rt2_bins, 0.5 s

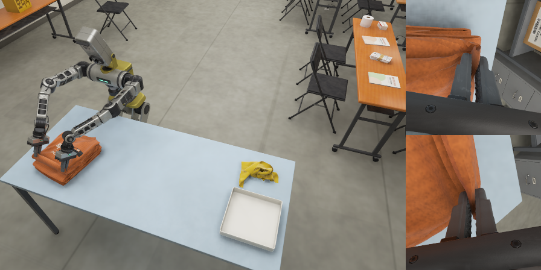R 702 -119 107, 55 -5 -84, 83 -8 55, 7. L 725 115 108, 54 -6 -84, 83 -9 55, 7. Base. Camera 1310 1241 1430, -64 -26 -72, -39 92 1

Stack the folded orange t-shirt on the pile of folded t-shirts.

0 140 127 119 127 116 128 240 139 127 118 128 115 128 239 128 128 128
